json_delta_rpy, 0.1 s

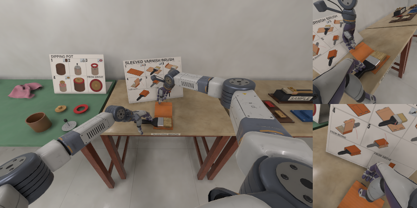R 687 -389 59, -9 31 -95, 90 -39 -21, 29, tips 15 25 124, 21 69 126, 4 69 126, -12 70 122, -28 72 109. L 554 -223 32, -21 -24 -95, -53 84 -9, 88, tips 15 4 124, 21 -99 126, 4 -99 126, -12 -99 122, -28 -99 105. Camera 121 -41 587, 66 -38 -64, -50 -87 0

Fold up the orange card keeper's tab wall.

{"right": {"position": {"x": -1.1, "y": 0.4, "z": -10.1}, "rotation": {"roll": 0.2, "pitch": 0.4, "yaw": 0.2}}, "left": {"grip": 0.91}}
